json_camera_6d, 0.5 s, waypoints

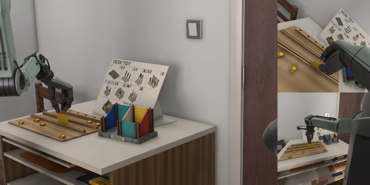R -353 69 2040, 5 97 23, 70 -20 69, 15, tips 19 39 148, 31 73 150, 8 73 150, -13 48 79. Base. Camera 581, -4 -98 -21
{"arm": {"position": [-0.353, 0.069, 2.040], "rotation": [-0.714, -0.122, 0.690, 0.699, -0.198, 0.687], "gripper": 0.015, "thumb": [0.019, 0.039, 0.148], "index": [0.031, 0.073, 0.150], "middle": [0.008, 0.073, 0.150], "ring": [-0.013, 0.048, 0.079]}, "base": [0.000, 0.000, 0.000]}

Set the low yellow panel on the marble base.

{"arm": {"position": [-0.351, 0.097, 2.045], "rotation": [-0.713, -0.118, 0.691, 0.699, -0.191, 0.689], "gripper": 0.008, "thumb": [0.019, 0.043, 0.148], "index": [0.031, 0.067, 0.150], "middle": [0.008, 0.068, 0.150], "ring": [-0.013, 0.049, 0.079]}, "base": [0.000, 0.000, 0.000]}
